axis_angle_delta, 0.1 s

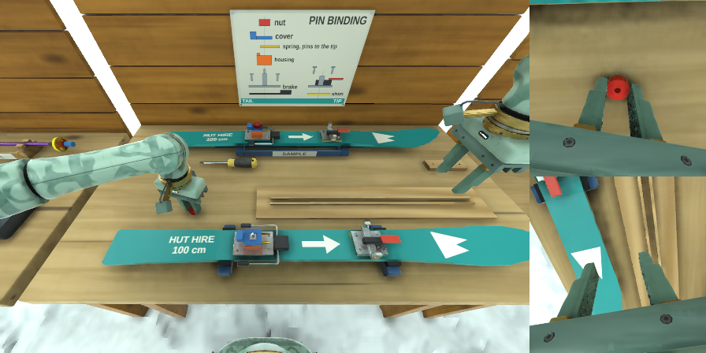R 424 -387 195, 0 0 -100, 100 -1 0, 46. L 462 207 20, 0 1 -100, 27 96 1, 24. Base. Head 0 49. Camera 154 0 507, 66 0 -75, 0 -100 0

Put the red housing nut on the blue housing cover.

left position: -0.3 -0.4 1.2; rotation: 0.01 0.06 1.00 0.5; gripper: 1.3
base: 0.0 0.0 0.0
